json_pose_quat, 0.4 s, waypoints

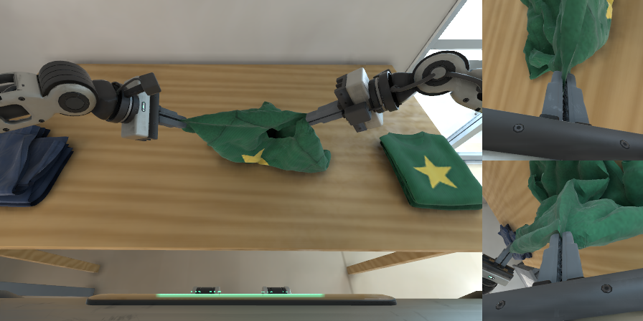R 452 -163 177, 25 68 -69, -24 -64 -73, 2. L 454 143 163, 41 -53 -74, -87 0 -49, 3. Base. Head 0 56. Camera 111 0 509, 56 0 -83, 0 -100 0
{"right": {"position": [0.452, -0.163, 0.177], "rotation": [0.389, -0.904, 0.162, -0.070], "gripper": 0.002}, "left": {"position": [0.454, 0.143, 0.163], "rotation": [0.018, 0.607, -0.708, 0.360], "gripper": 0.003}, "base": [0.000, 0.000, 0.000], "head": [0.001, 0.976]}

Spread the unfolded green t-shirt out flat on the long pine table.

{"right": {"position": [0.406, -0.130, 0.116], "rotation": [0.375, -0.910, 0.164, -0.070], "gripper": 0.001}, "left": {"position": [0.405, 0.178, 0.101], "rotation": [-0.046, 0.617, -0.708, 0.341], "gripper": 0.005}}
